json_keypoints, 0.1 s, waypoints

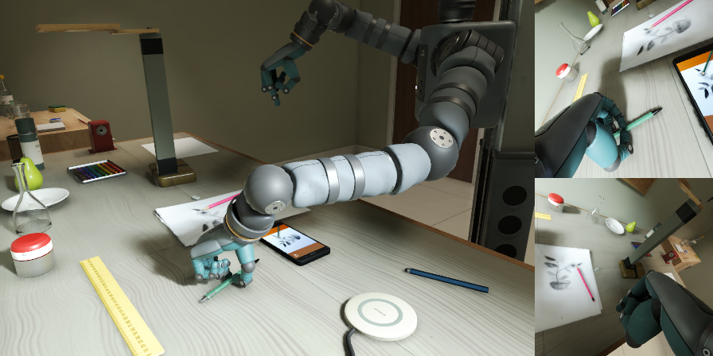R 447 72 233, 0 0 -100, 100 0 0, 0, tips 21 44 81, 18 48 125, 6 44 74, -10 40 67, -22 39 60. L 462 482 -5, -2 -7 -100, -92 40 0, 0, tips 18 -35 106, 19 -54 107, 6 -44 72, -10 -40 64, -21 -39 58. Camera 277 1013 363, 20 -93 -32, -98 -20 -4
{"right": {"points": [447.1, 72.3, 353.4, 436.7, 72.1, 233.4, 456.7, 72.1, 233.4], "thumb": [20.8, 43.8, 80.6], "index": [17.5, 48.0, 124.6], "middle": [5.9, 43.7, 74.4], "ring": [-9.8, 40.2, 66.5], "little": [-22.2, 38.6, 59.7]}, "left": {"points": [464.7, 489.9, 114.6, 452.5, 486.0, -5.1, 470.8, 478.0, -5.0], "thumb": [17.7, -35.4, 105.6], "index": [19.5, -54.2, 107.1], "middle": [6.2, -43.7, 72.2], "ring": [-9.7, -40.1, 64.2], "little": [-21.1, -39.0, 58.1]}}

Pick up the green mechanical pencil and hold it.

{"right": {"points": [446.9, 72.2, 353.0, 436.7, 72.0, 233.0, 456.7, 72.1, 233.0], "thumb": [21.4, 43.7, 79.8], "index": [17.5, 48.0, 124.9], "middle": [6.1, 43.7, 75.3], "ring": [-9.8, 40.2, 66.4], "little": [-22.8, 38.6, 60.6]}, "left": {"points": [464.5, 489.7, 113.8, 451.9, 486.2, -5.9, 470.4, 478.3, -5.9], "thumb": [18.3, -38.8, 104.1], "index": [19.9, -50.9, 105.8], "middle": [6.2, -43.7, 72.3], "ring": [-9.7, -40.2, 64.2], "little": [-20.9, -39.0, 57.9]}}
